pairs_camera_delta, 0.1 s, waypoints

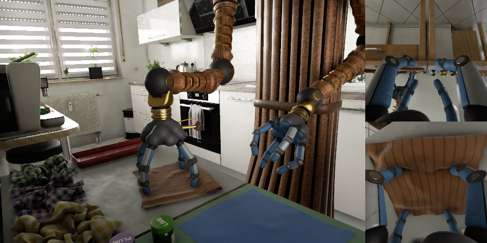R -50 165 757, 6 98 21, -52 21 -83, 165, tips 0 -92 178, 93 -1 179, 1 92 179, -92 0 179. L 269 120 776, -62 70 -34, 78 59 -20, 70, tips 0 44 179, 45 0 179, 0 -45 179, -45 0 179. Base. Camera 1100, -5 -97 -22

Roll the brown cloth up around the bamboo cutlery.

R: position x=-2 y=+2 z=+5 rotation rx=+0.8 ry=+4.1 rz=+1.0 grip=-1 index index_x=-2 index_y=+1 index_z=+1 middle middle_x=-1 middle_y=+0 middle_z=+0 ring ring_x=+1 ring_y=+0 ring_z=+0 | L: position x=+0 y=+0 z=+0 rotation rx=+0.2 ry=+0.0 rz=-0.2 grip=-1 thumb thumb_x=+0 thumb_y=+0 thumb_z=+0 index index_x=+0 index_y=+0 index_z=+0 middle middle_x=+0 middle_y=+0 middle_z=+0 ring ring_x=+0 ring_y=+0 ring_z=+0 | base forward=+0 left=+0 turn_left=+0.0
